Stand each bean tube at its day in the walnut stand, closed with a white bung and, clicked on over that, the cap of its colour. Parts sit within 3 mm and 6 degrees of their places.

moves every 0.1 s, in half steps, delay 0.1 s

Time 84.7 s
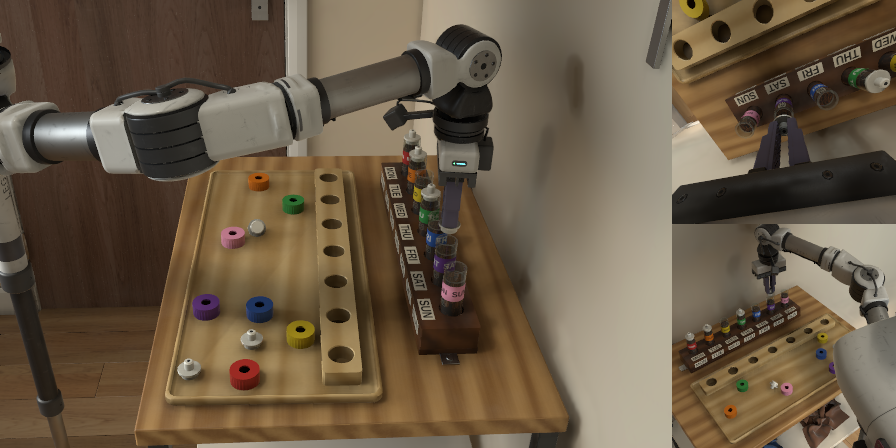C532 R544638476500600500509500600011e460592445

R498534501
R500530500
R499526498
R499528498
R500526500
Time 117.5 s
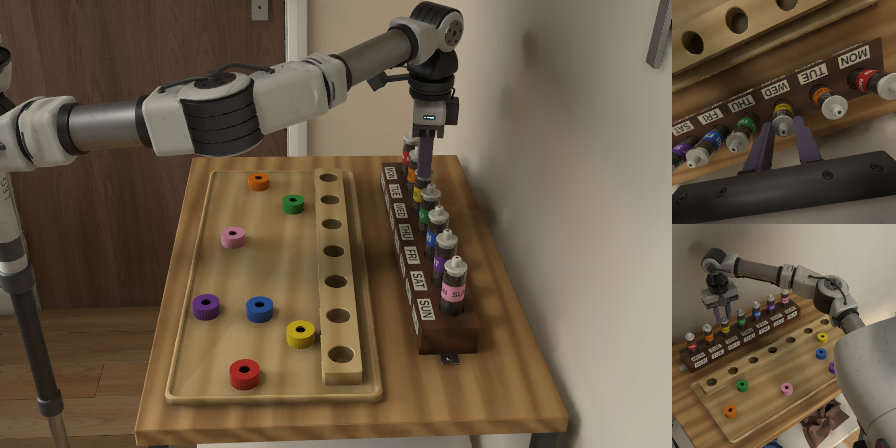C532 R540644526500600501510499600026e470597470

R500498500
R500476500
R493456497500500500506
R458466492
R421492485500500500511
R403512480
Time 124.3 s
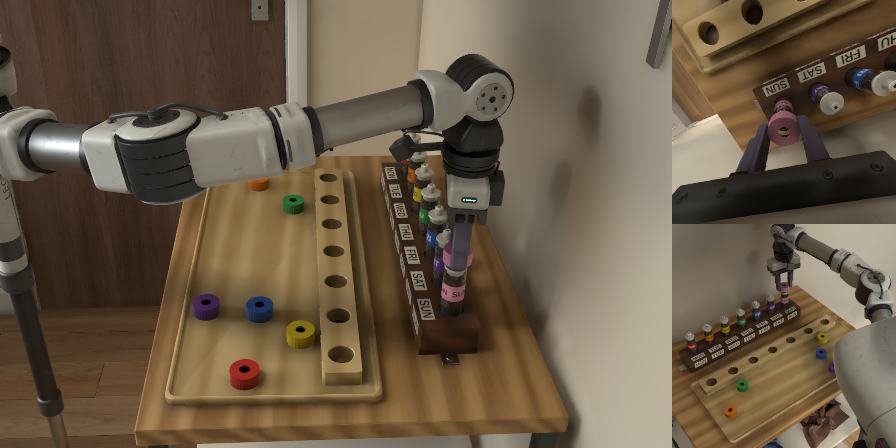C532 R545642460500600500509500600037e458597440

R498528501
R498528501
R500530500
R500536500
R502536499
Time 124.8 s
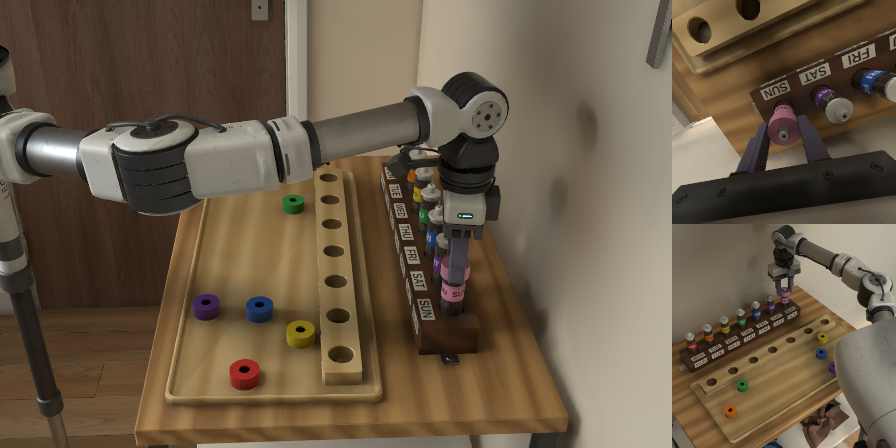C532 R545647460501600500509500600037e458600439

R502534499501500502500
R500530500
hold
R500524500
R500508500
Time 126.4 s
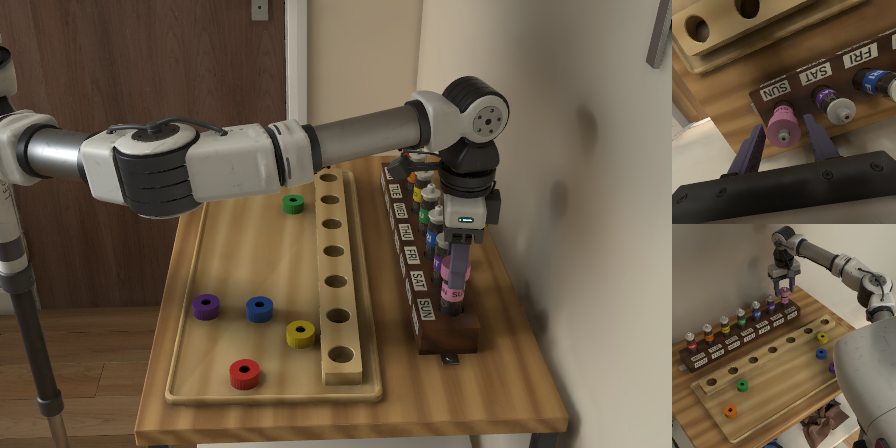C532 R545648460501600500509500600051e458600438

R500470500
R497440499
R488414496
R472406487
R442434474
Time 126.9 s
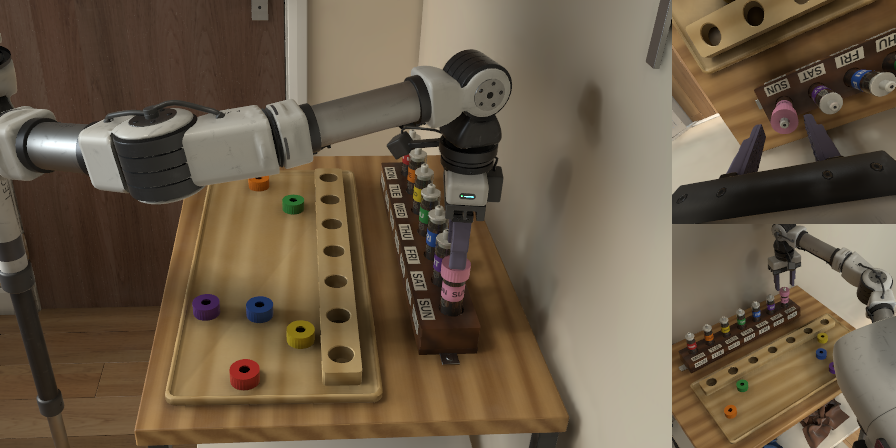C532 R544637460501600501509499600051e457595439

R412474462
R399508456
R397528458
R399542459
R401550460
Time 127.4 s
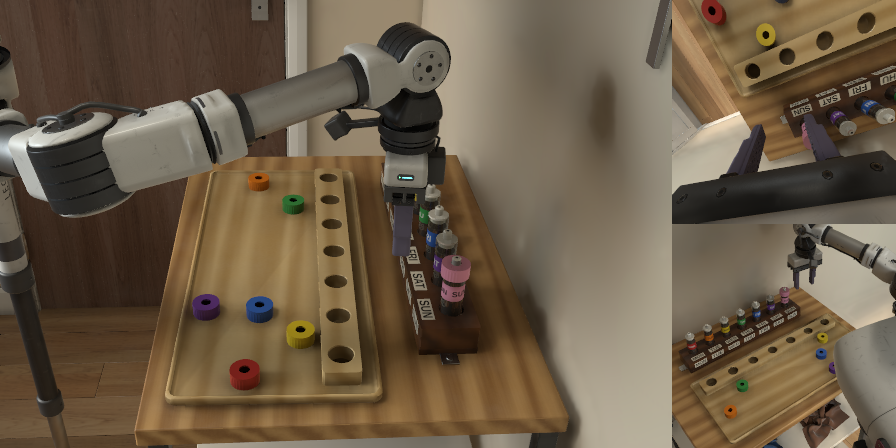C532 R523631451501600500509500600051e439591420

R404554460e414538435
R405558462e415538444
R406562464e409536450
R408564463e413534459
R411566463e412540465
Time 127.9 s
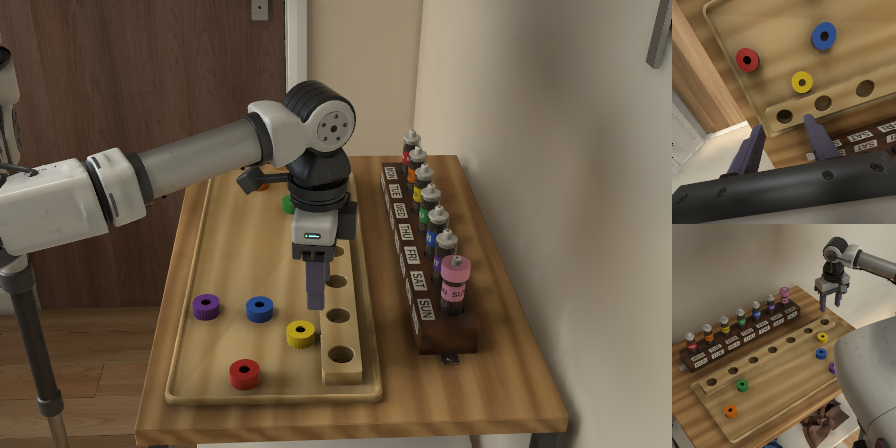C532 R498645441501600500509500600051e416599404

R416566464
R432558473
R452548482
R475528491
hold
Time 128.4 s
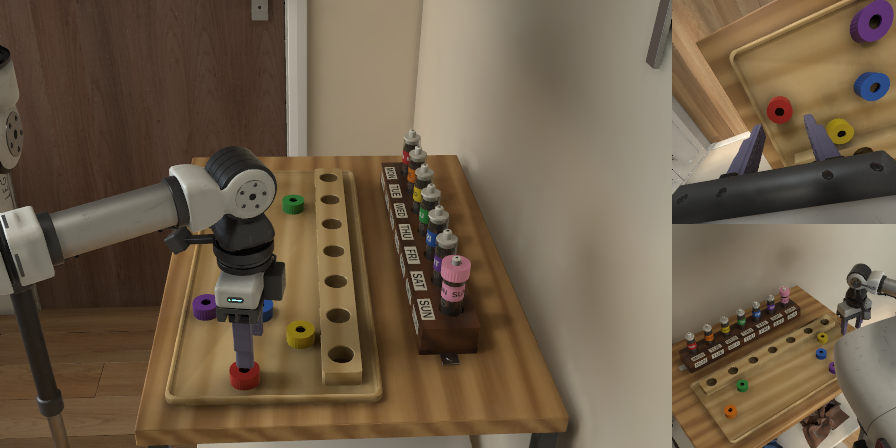C532 R479660433501600500509500600051e395608397

hold
hold
hold
R500516500
R500532500
R500538500
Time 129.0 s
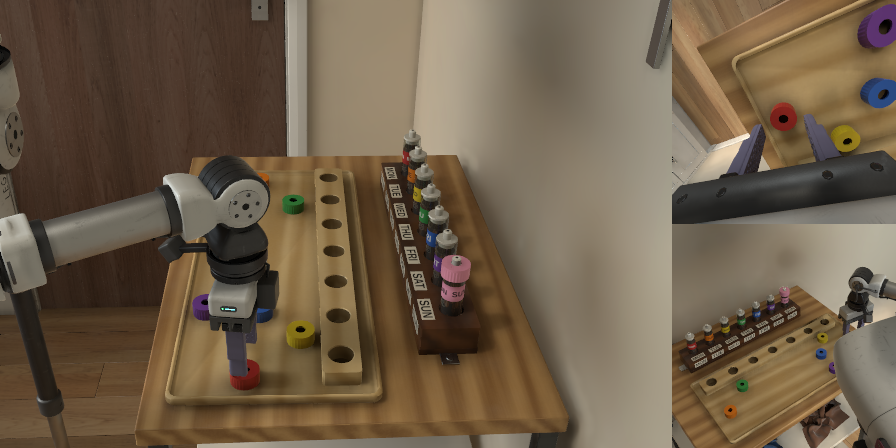C532 R477663433501600500509500600051e394609397

R500532500500500500460
R500520500500500500460
R500510500500500500460
hold
R500500500500500500460
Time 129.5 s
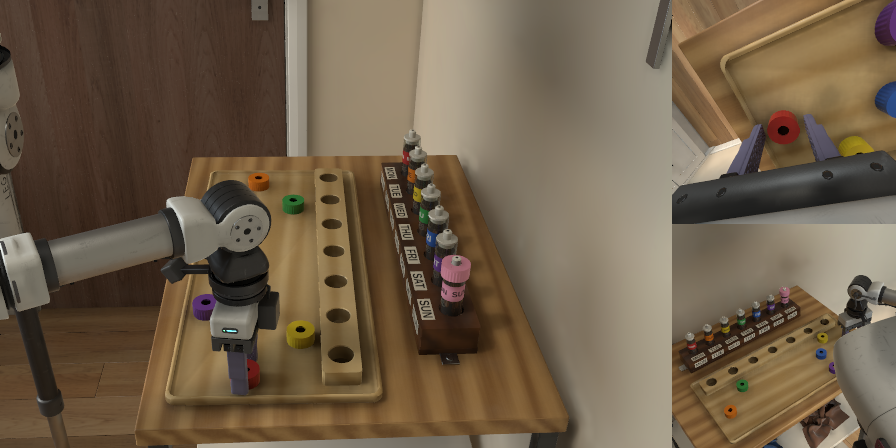C532 R477670433500600500509500600044e394613397

R500500500500500500490
R500500500500500500490
R500500500500500500490
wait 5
R511488524
R524476551
R535468575
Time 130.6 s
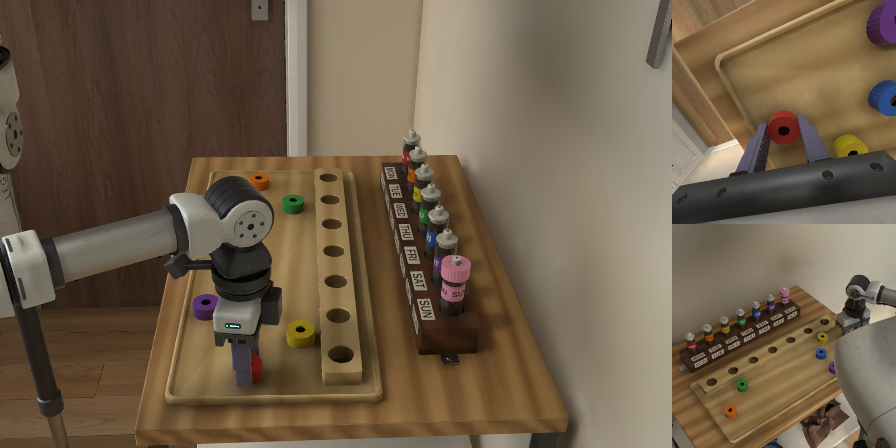C532 R479668436500600500509500600037e395612397

R542466589
R545464597
R546466599
R545466597
R545468597
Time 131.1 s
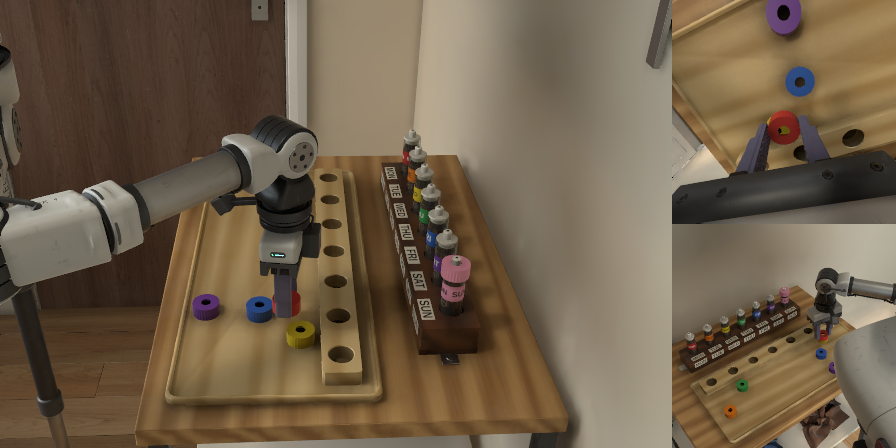C532 R489660457500600500509500600037e417606403

R546468599
R546470599
R546470599
R546470599
R546470599
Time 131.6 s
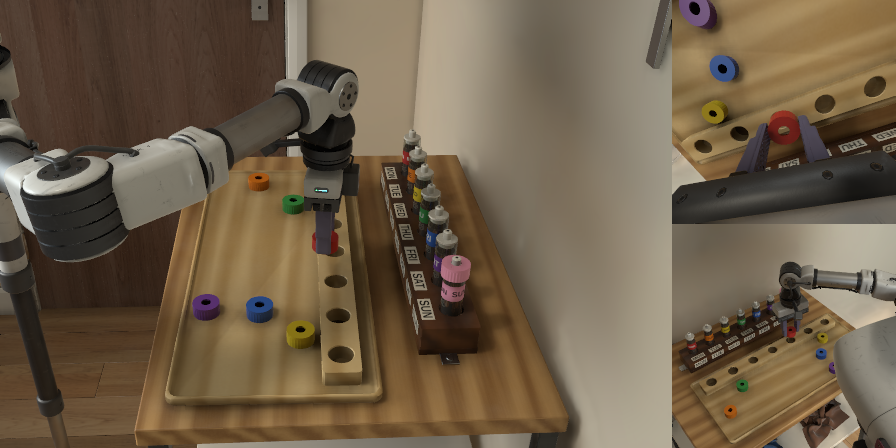C532 R503651486500600500509500600037e440601418

R548470598
R546472599
R546474599
R546474599
R547474601
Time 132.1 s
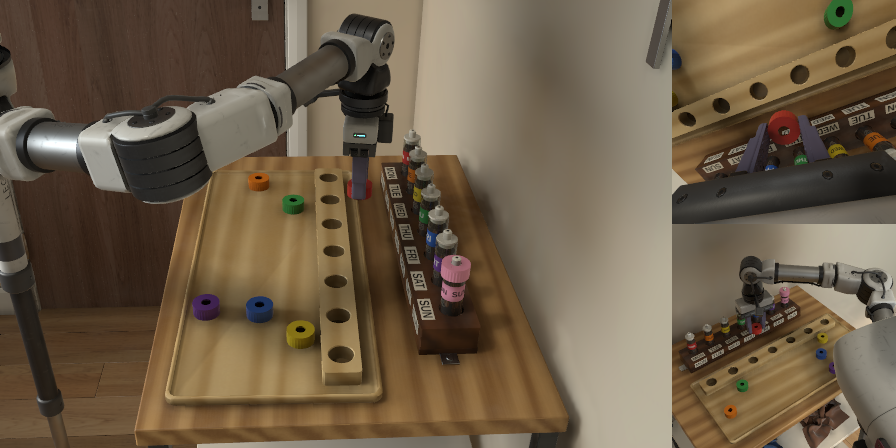C532 R515644512500600500509500600037e458596440

R547476601
R547476601
R549478599
R549480599
R549486599
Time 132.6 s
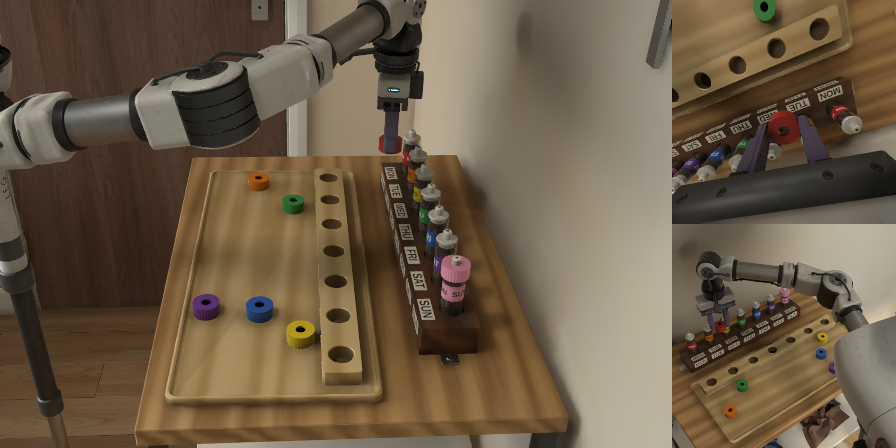C532 R528637538499600500509500600037e468593468

R548492598
R539504580
R529514558
R516514528
hold
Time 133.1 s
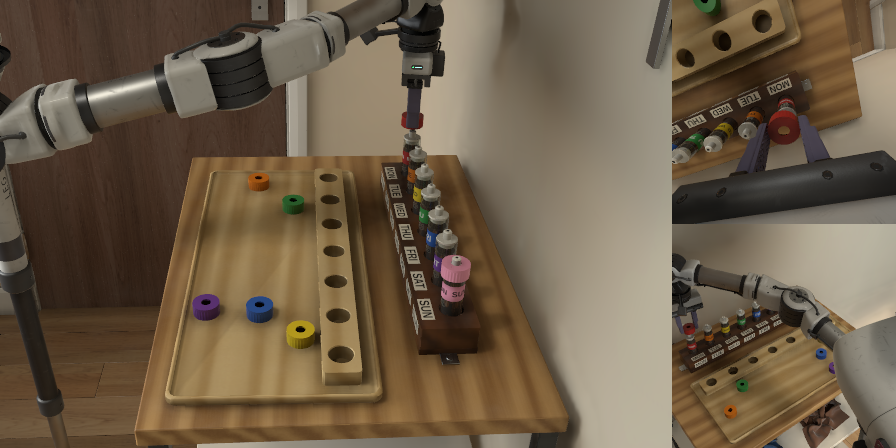C532 R537637558500600500509500600037e470594500

hold
R502500499
hold
hold
R499516498
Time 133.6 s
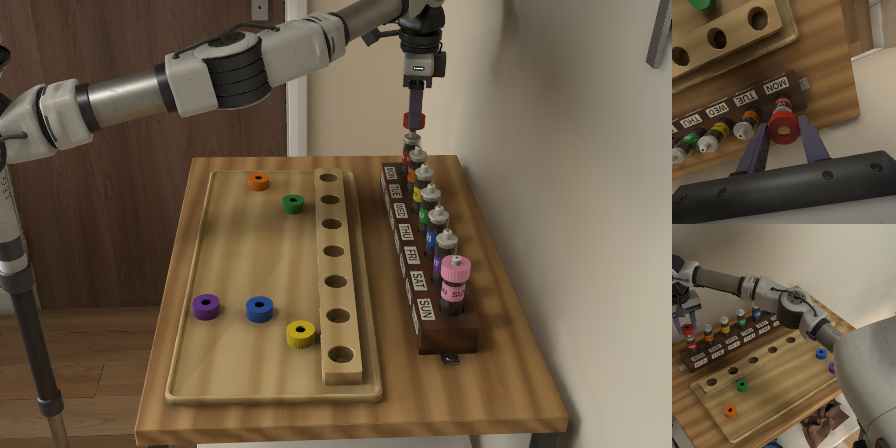C532 R538638559500600501509499600037e469595502

R499532498
R501538497
R500532500
R499528498
R500528500
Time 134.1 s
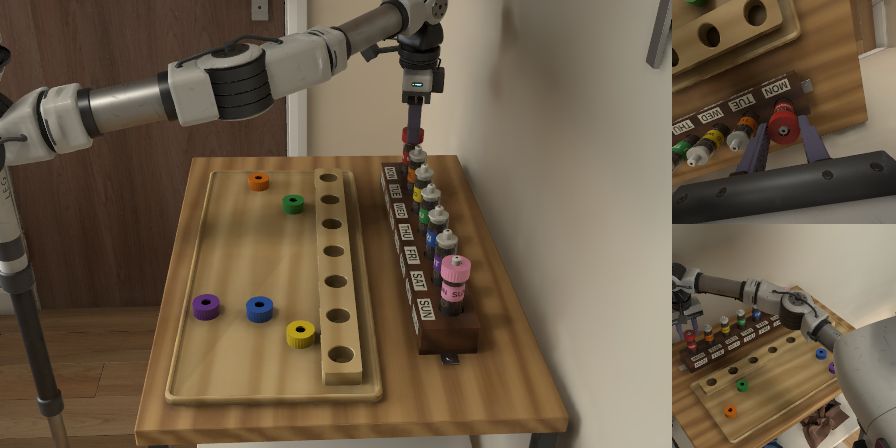C532 R538645559500600500509500600037e470598500

R500528500
R500536500
R500538500
hold
hold
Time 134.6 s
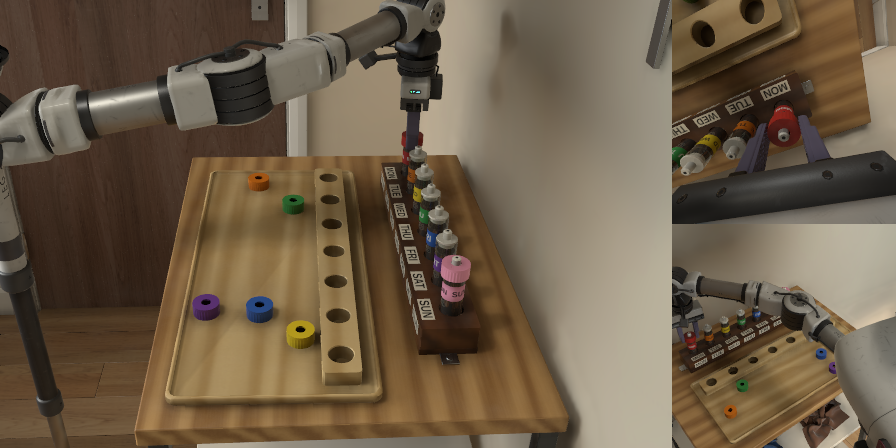C532 R538648559501600501510499600038e471600499

hold
R502508499
R502492499
R500488500
hold
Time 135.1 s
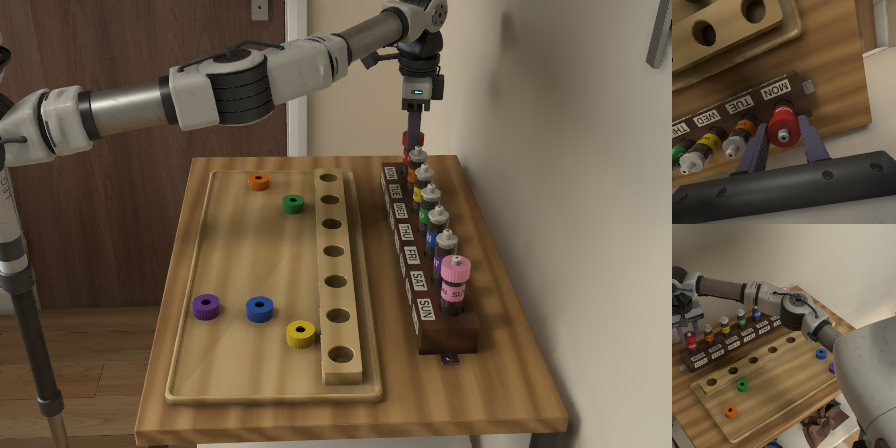C532 R538648559500600500510500600037e471599499

hold
hold
R500506500
R500512500500500500514
hold
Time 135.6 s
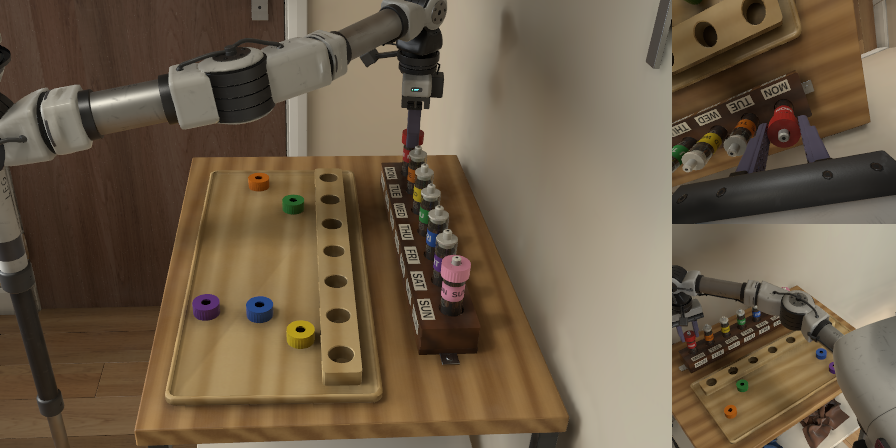C532 R538647559500600500509500600037e471599499

hold
hold
R500498500
R500474500
R497446499
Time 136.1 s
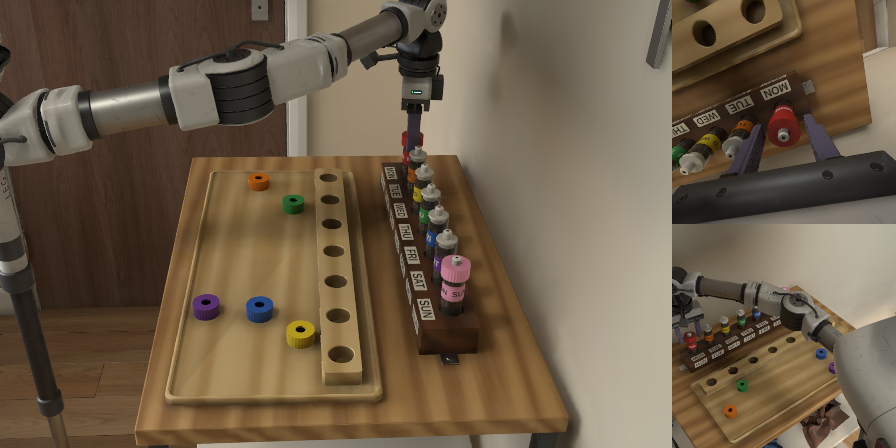C532 R538648559500600500509500600051e471599499

R486424500
R468422499
R439450502
R412486501
R398516498
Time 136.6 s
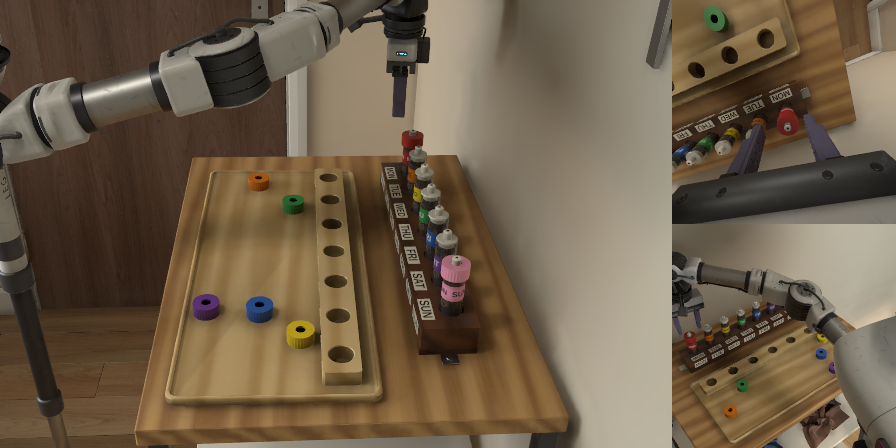C532 R529632559501600500509500600051e470591495

R396530499
R397540501
R403546502
R405550501
R405550501
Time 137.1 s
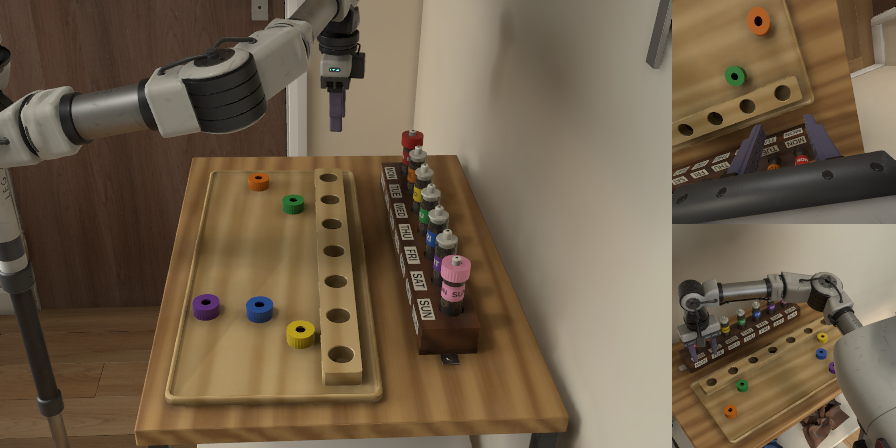C532 R505639559501600500509500600051e470592477

R405552501
R407556501
R410558502
R415556501499500503500
R431550500
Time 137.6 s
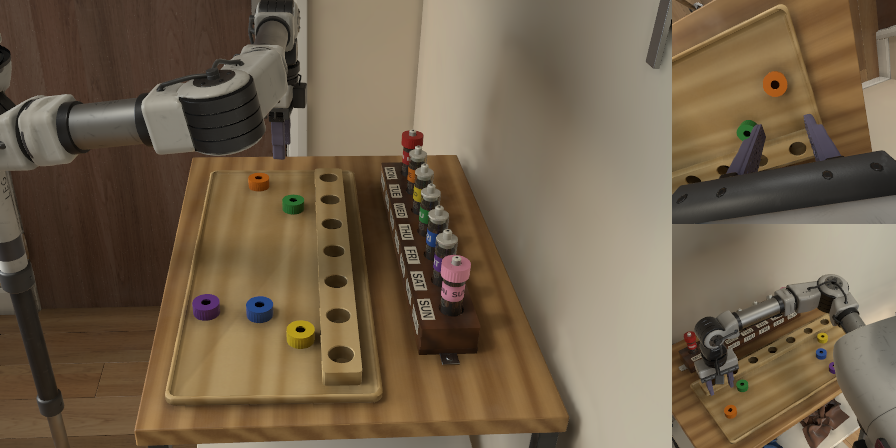C532 R481653560501600500509500600051e470596470

R454542499501500502500e503526498
R476524499
hold
R500500500
hold
hold
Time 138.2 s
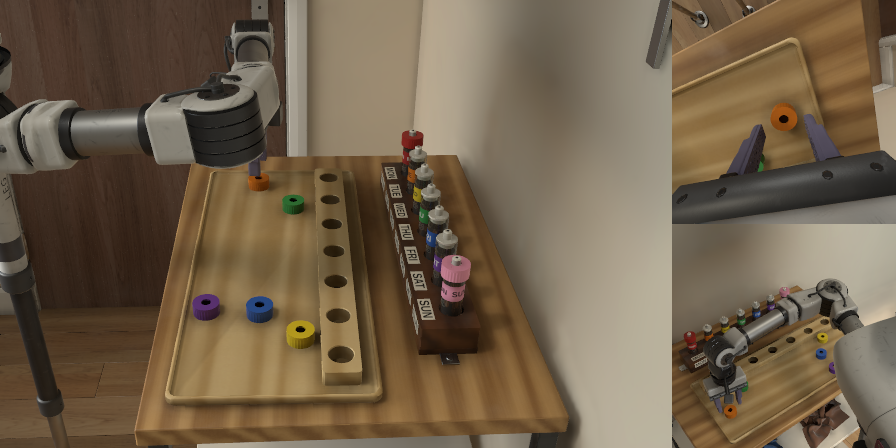C532 R470662560500600500510500600051e470601470

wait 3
R503500501
hold
R500500500
hold
R500508500
R500526500
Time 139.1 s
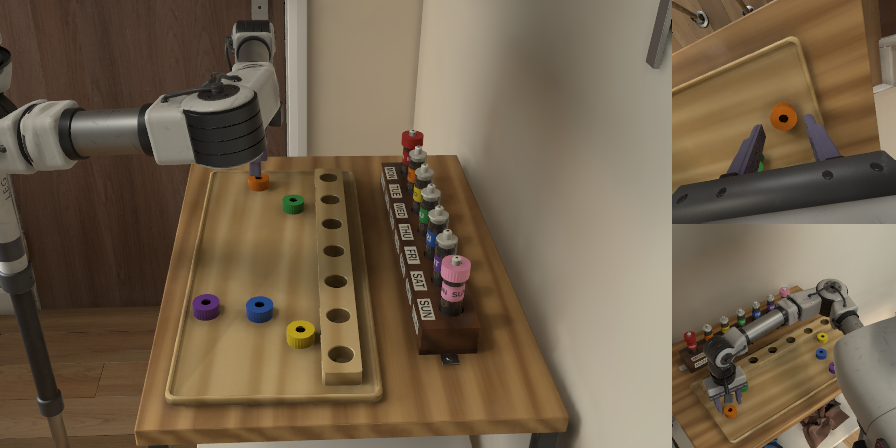C532 R470662560500600500509500600051e470601470

R500538500
R500538500
R500528500500500500460
R500516500500500500460
R500506500500500500460
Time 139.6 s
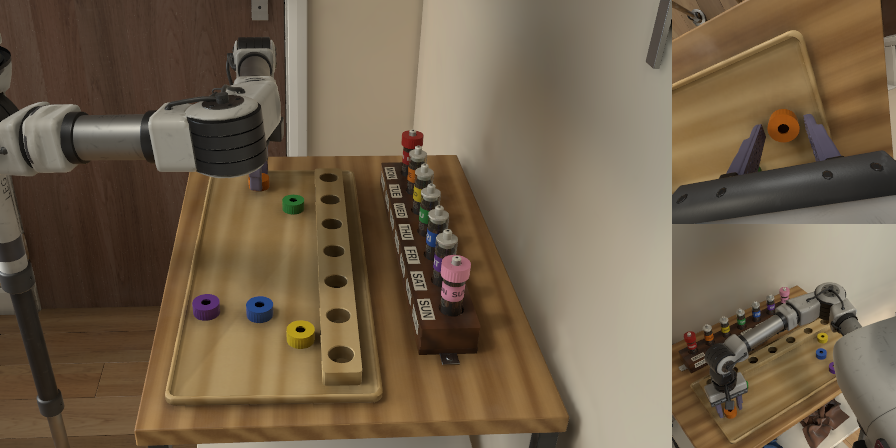C532 R470670560500600500510500600051e471604470

hold
R500500500500500500463
hold
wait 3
R521482496
R544464490
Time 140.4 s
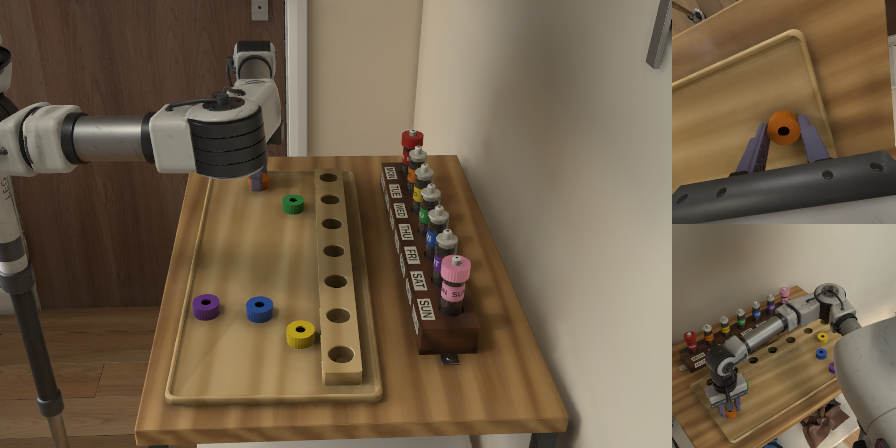C532 R470670560500600500510500600037e471605470

R568452484
R582448479
R589444479
R591446478
R591448478
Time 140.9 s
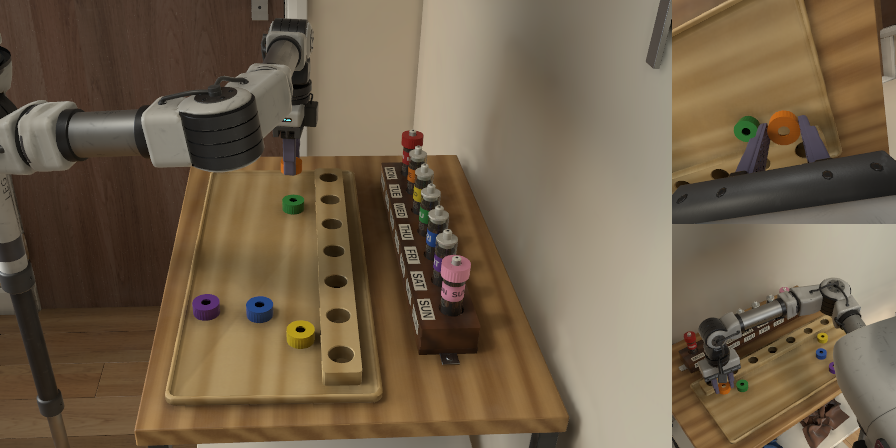C532 R488658556499600500509500600037e470600467

R593450477
R594450479
R595452477
R595454477
R597456476
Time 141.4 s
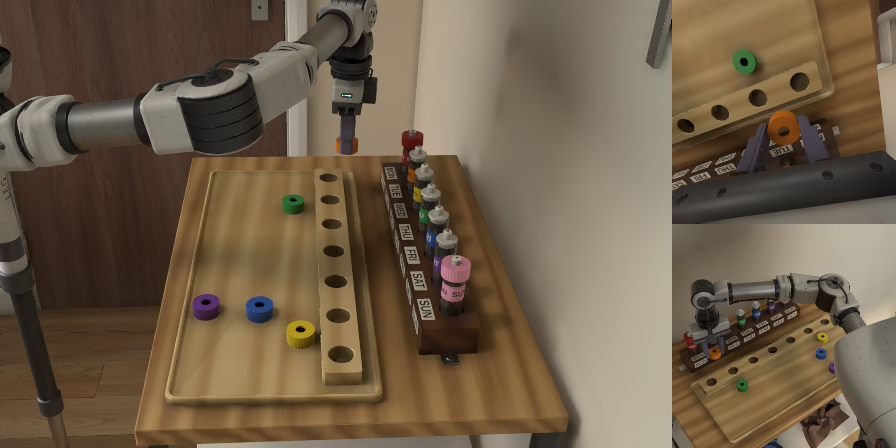C532 R512645549499600500509500600037e469596470

R598462478
R595472477
R579492481
R554510488
R529514493
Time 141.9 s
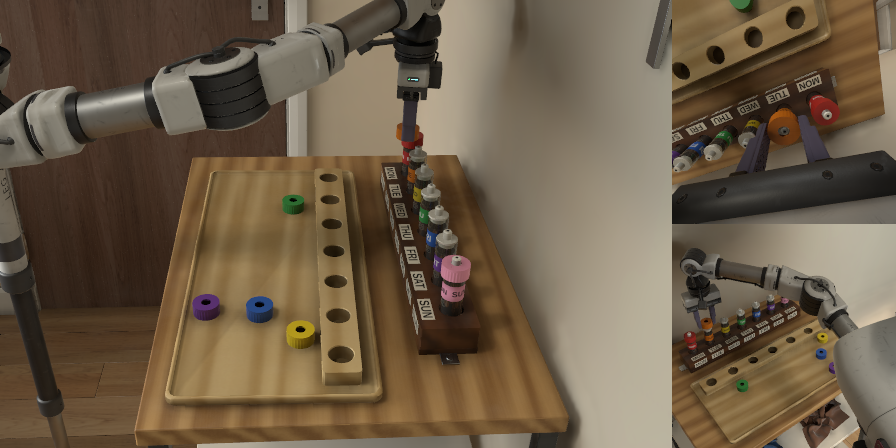C532 R536636543499600501509499600037e470594483

hold
R500502500499500498500
hold
R500502500
R500516500
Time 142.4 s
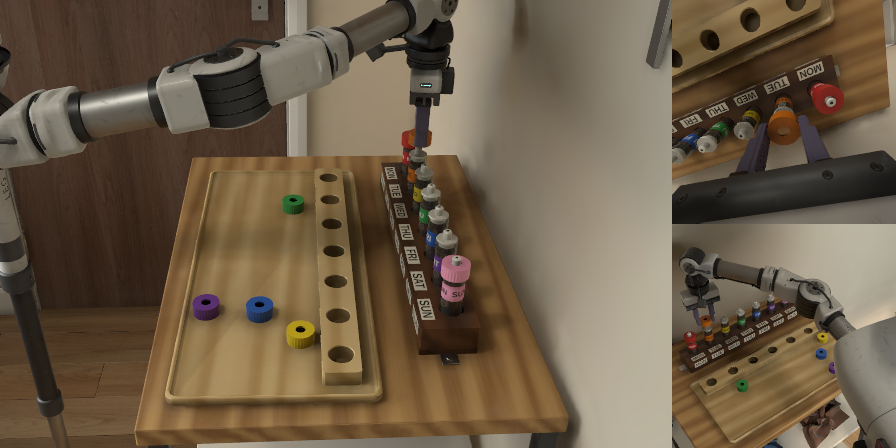C532 R540638542500600500509500600037e471595486

R498530501
R498536501
R498532501
R500530500
R500528500
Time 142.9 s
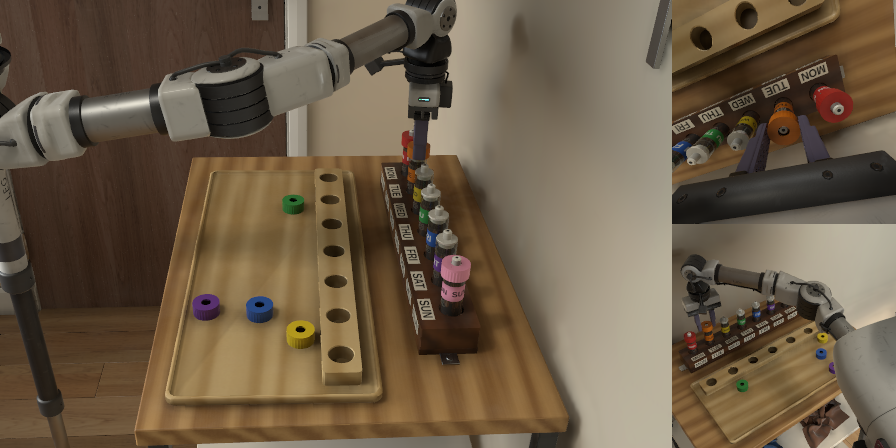C532 R539645542500600500509500600037e471598484

R500528500
R500536500
R502538499
hold
hold
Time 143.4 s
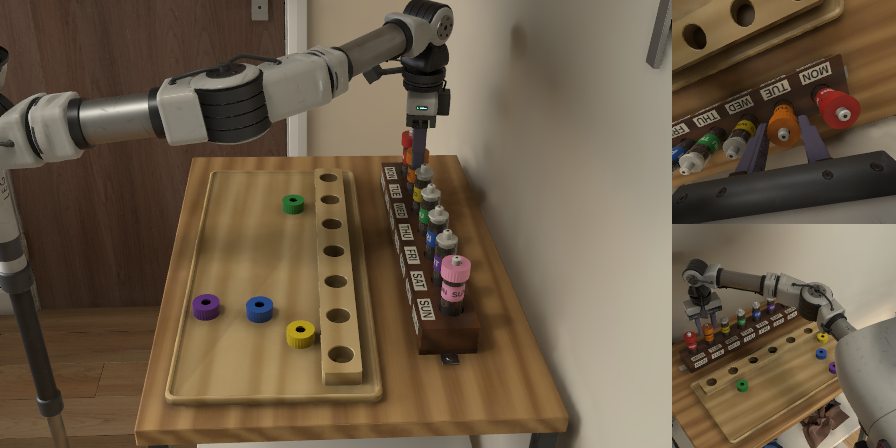C532 R539648542501600500510500600038e472599483

hold
R501508502
R501492502
R500488500
hold
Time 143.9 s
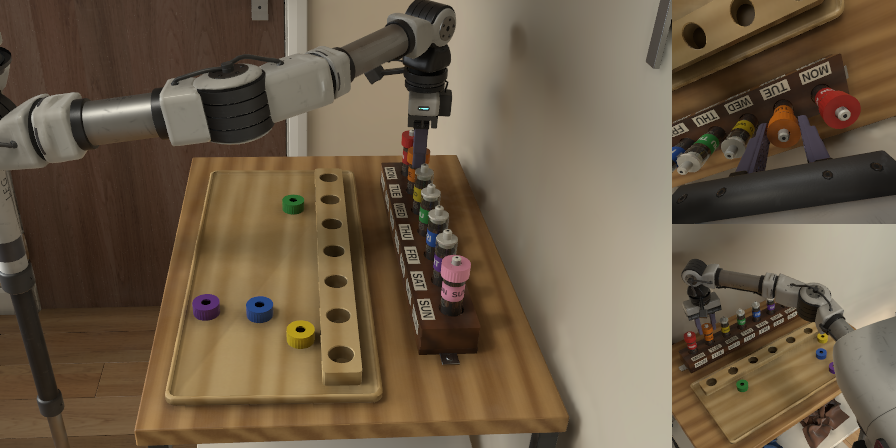C532 R540647543500600500509500600037e472599484

hold
hold
R500506500
R500512500500500500514
R500510500
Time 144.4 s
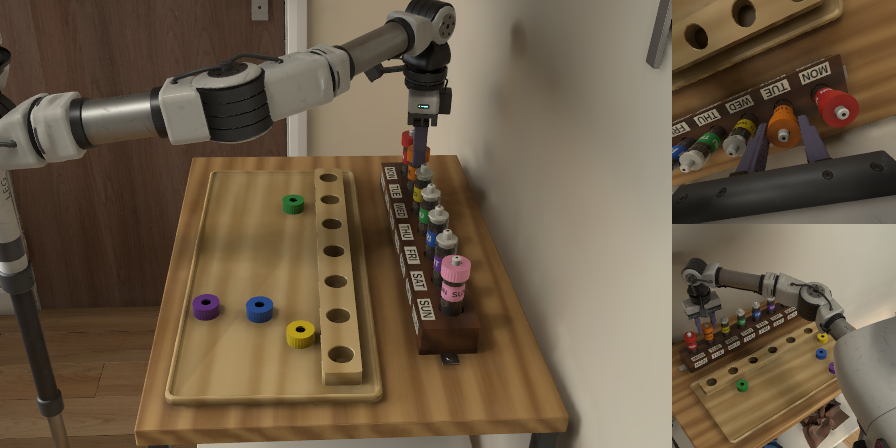C532 R540647542500600500509500600037e471599484

hold
hold
hold
hold
R500496500
R500476500
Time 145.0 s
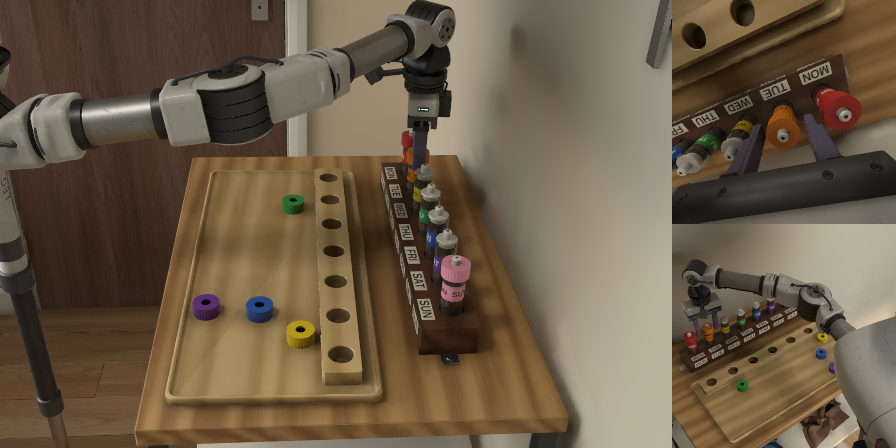C532 R540648542500600500509500600051e472599484

R498448501
R490424499
R476420499
R443450497
R416492496
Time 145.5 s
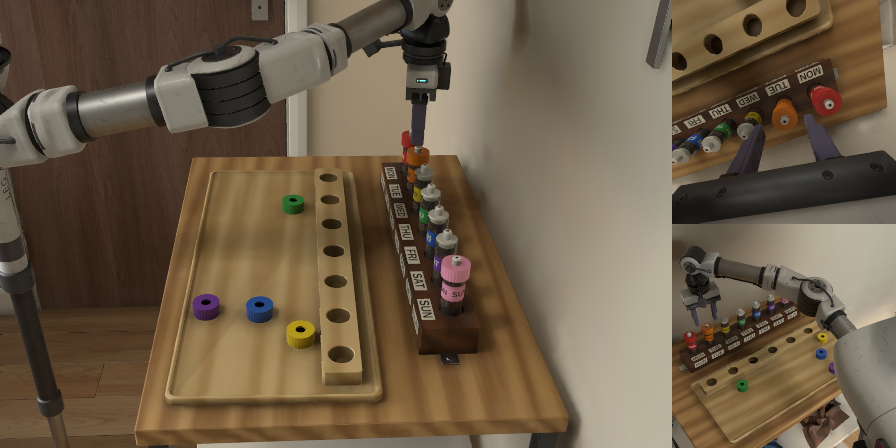C532 R537634542500600500509500600051e470592484

R405524494
R406542495
R407552494
R410556495
R413560495
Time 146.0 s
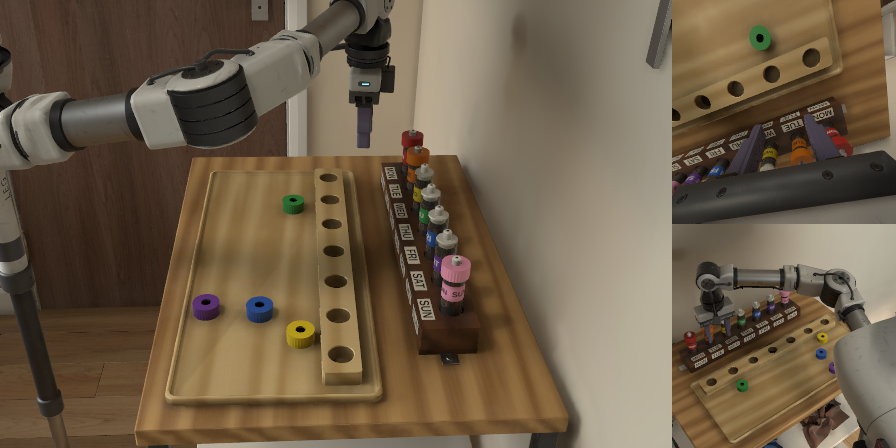C532 R514639541501600500509500600051e467592465

R414564497
R418566496
R424564498
R440556497
R458544499501500502500
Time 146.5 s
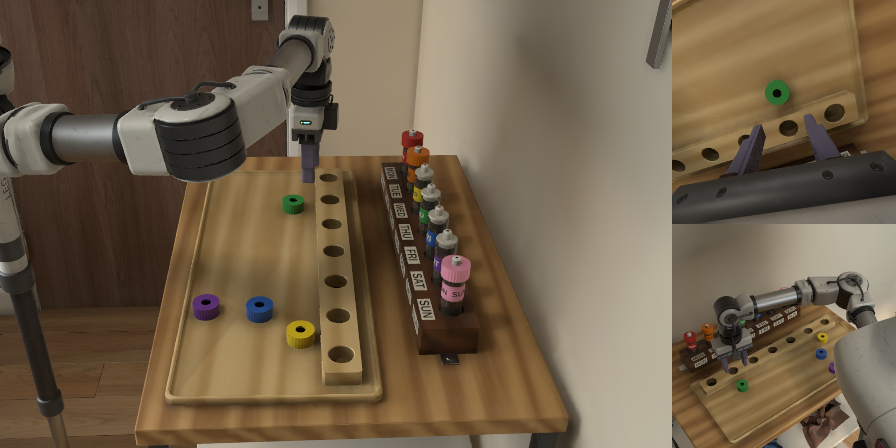C532 R493656540501600500510500600051e465598454

R480526499
R493510500
hold
hold
R500516500
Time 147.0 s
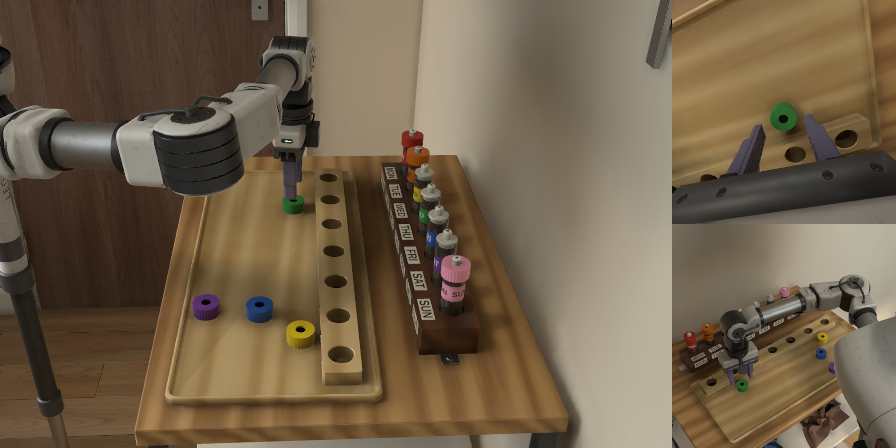C532 R487662540500600500510500600051e465601453

R500534500
R500540500
R500536500500500500460
R500522500500500500460
R500510500500500500460
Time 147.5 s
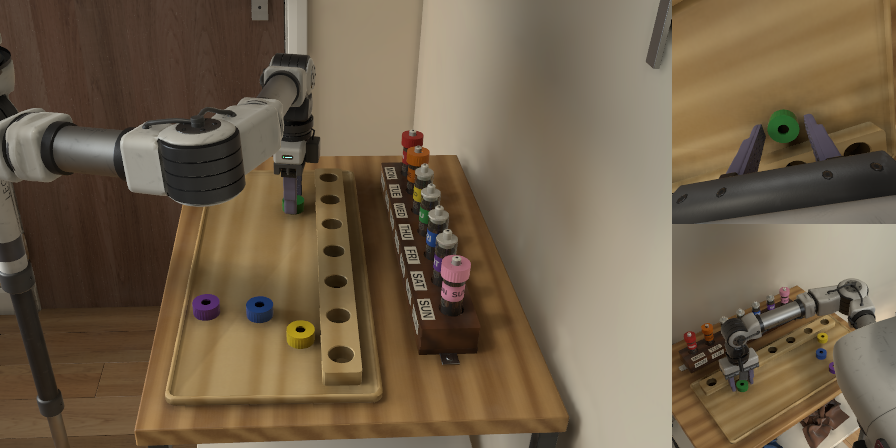C532 R487670540500600500510500600051e466605453

hold
R500500500500500500460
R500500500500500500490
R500500500500500500490
R502500499500500500490
hold
R500500500
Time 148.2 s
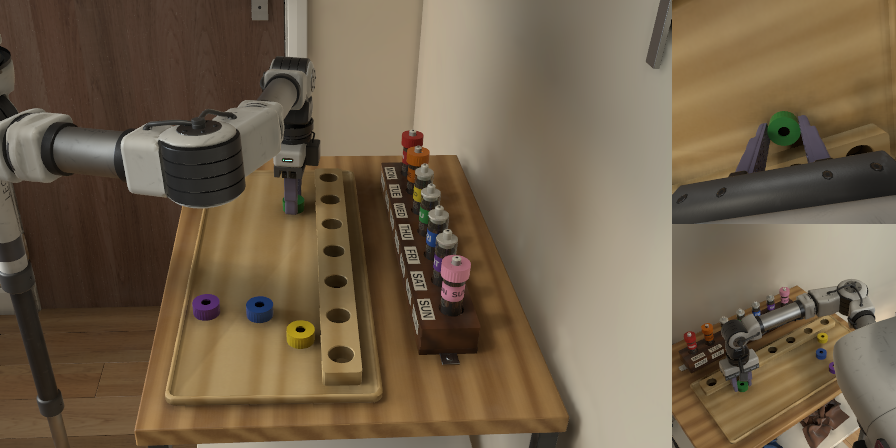C532 R487670540500600500510500600037e466605453

hold
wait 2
R507472496
R519444490
R544428476
R567430463
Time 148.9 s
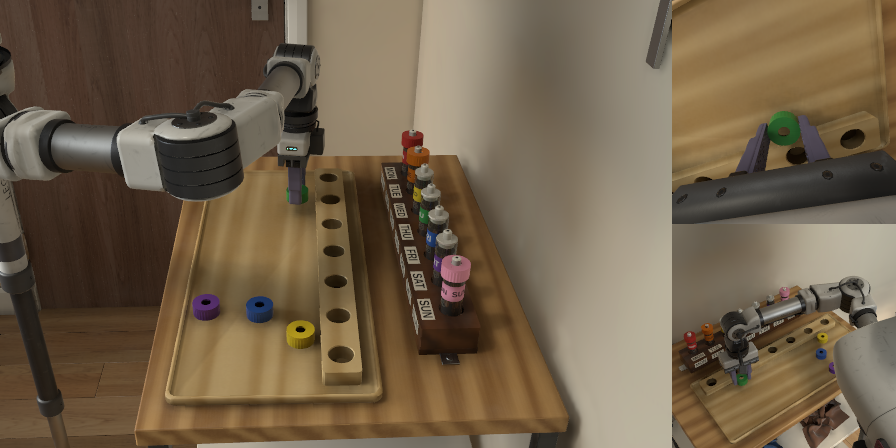C532 R490663539500600500509500600037e465602452

R583436455
R589442453
R591448452
R591454449
R594458450
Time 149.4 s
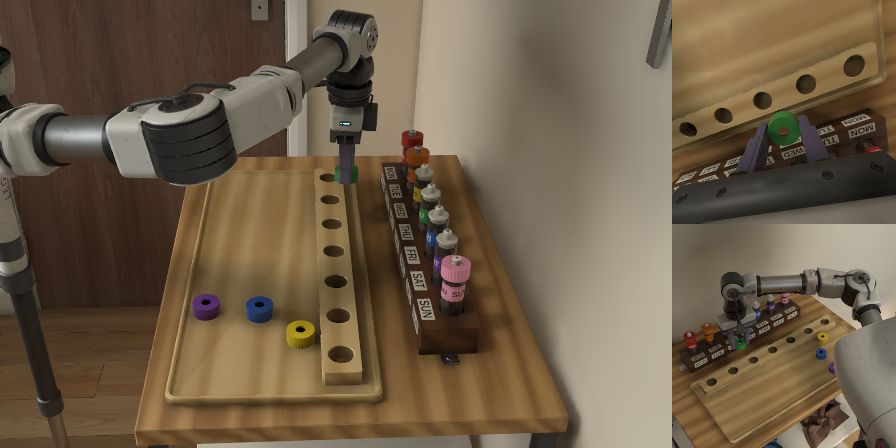C532 R512647527499600501509499600037e463596450

R596460449
R597464448
R596472449
R581486456
R560500467
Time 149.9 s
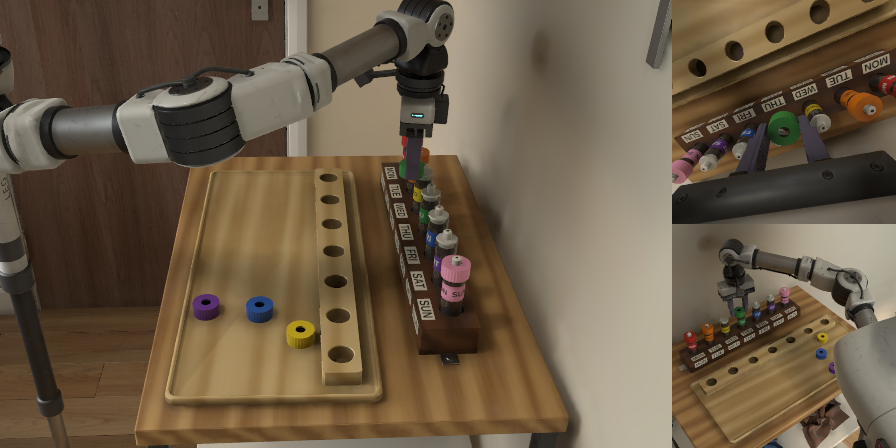C532 R534638514499600501509499600037e465594457

R532506483
R511504495
R501500502499500498500
hold
R500500500
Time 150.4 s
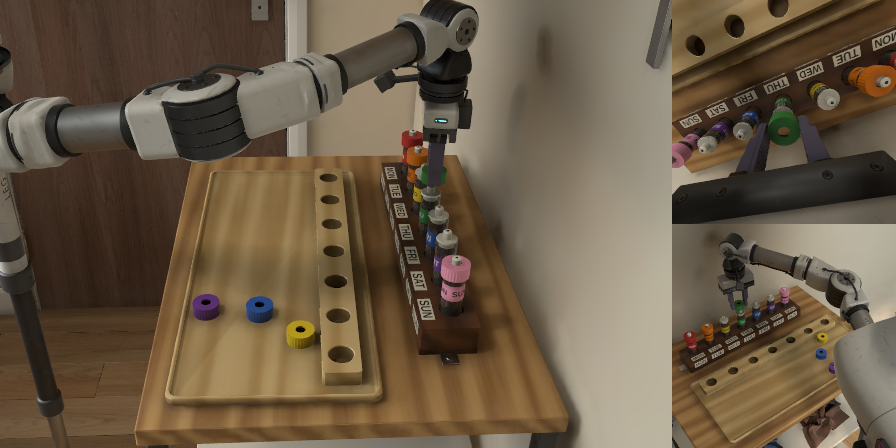C532 R542638510500600500509500600037e467594461

hold
R500510500
R499524498
R499534498
R500534500
R498530501
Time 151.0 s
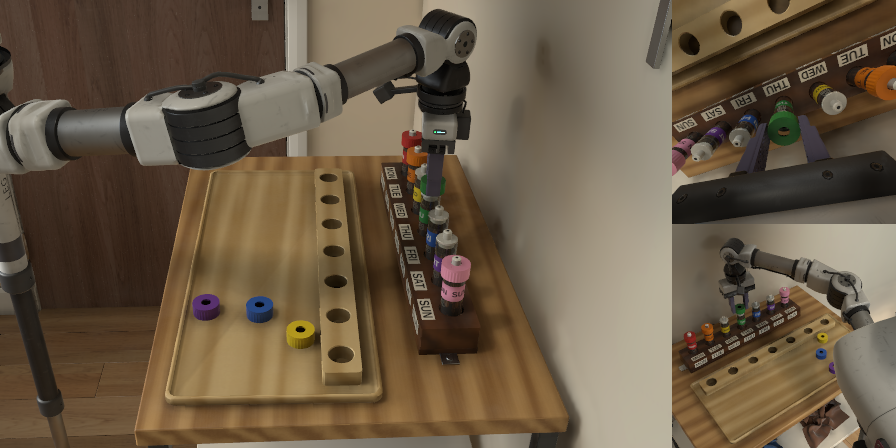C532 R542643509500600500509500600037e467596460

R498532501
R500530500
R500532500
R502536499
R500536500
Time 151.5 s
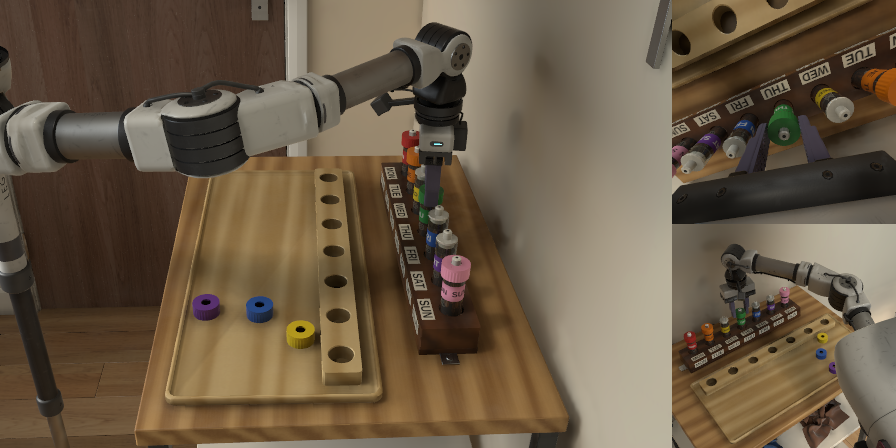C532 R542647509501600500510500600038e467599459

hold
hold
hold
R502508499
R502492499
R500488500
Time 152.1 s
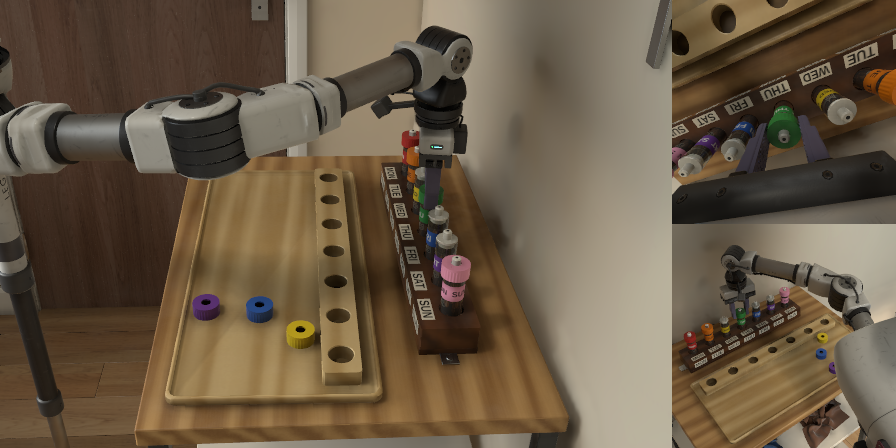C532 R542648509500600500510500600037e467599459

hold
hold
hold
hold
hold
hold
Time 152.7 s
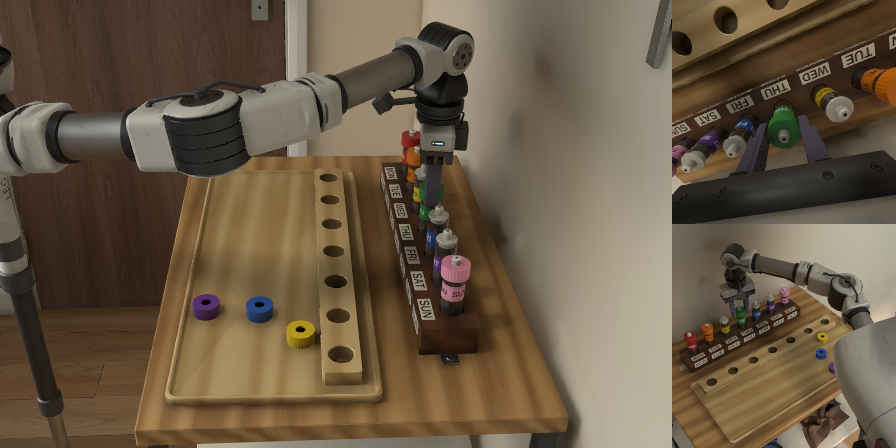C532 R542647509500600500509500600037e467598459

hold
hold
R499506498
R499512498500500500514
hold
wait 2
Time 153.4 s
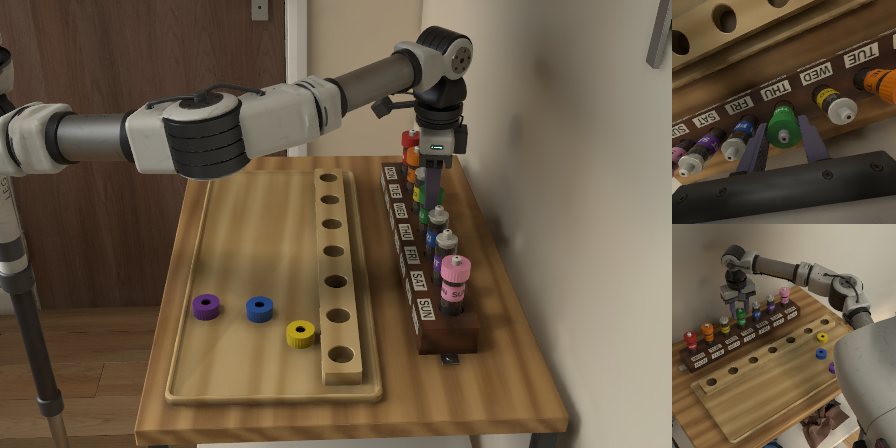C532 R542648509501600500509500600037e467599459

hold
hold
R500496500
R500474500
R500446500
R493420497
